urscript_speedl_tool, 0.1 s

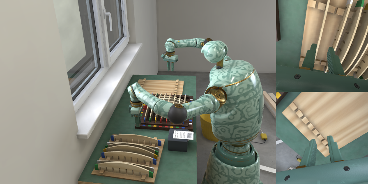R 217 820 1998, 0 100 -1, -80 0 60, 25. L -49 843 1270, 1 100 -1, -23 -1 -97, 25. Base. Camera 1001, -3 45 89, 100 6 0

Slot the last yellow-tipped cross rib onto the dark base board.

speedl(in_tool([0.000, 0.000, 0.000, 0.00, 0.00, 0.00]), a=5) # right
rq_move(197) # right
speedl(in_tool([-0.053, 0.222, 0.020, 0.01, -0.02, 0.10]), a=5) # left
rq_move(197) # left
set_base([0.000, 0.000, 0.00])
